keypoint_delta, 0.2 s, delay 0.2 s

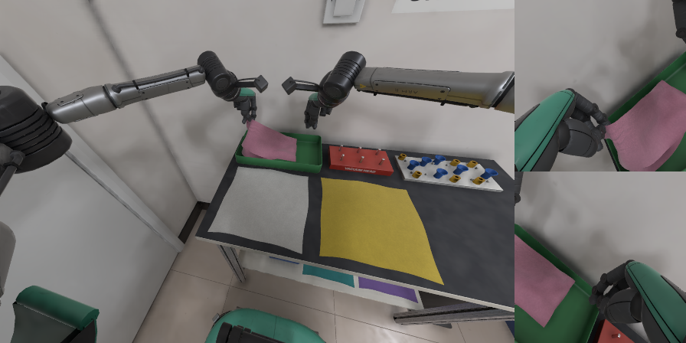R 157 310 480, 1 100 9, 10 -9 99, 0, tips 15 56 119, 25 48 121, 4 43 119, -10 44 53, -23 43 48. L -43 305 524, 3 100 9, -35 10 -93, 0, tips 16 -51 118, 25 -55 126, 4 -29 114, -10 -43 56, -22 -42 51. Base. Head 14 35. Camera 443, -4 73 68, 100 5 0

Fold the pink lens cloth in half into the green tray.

R494488480500500487500502487t497483506i501504502m500506503r500498506l501497506 L497489479494500487494502487t505476484i493526487m500501499r499501500l501500501 B500500500
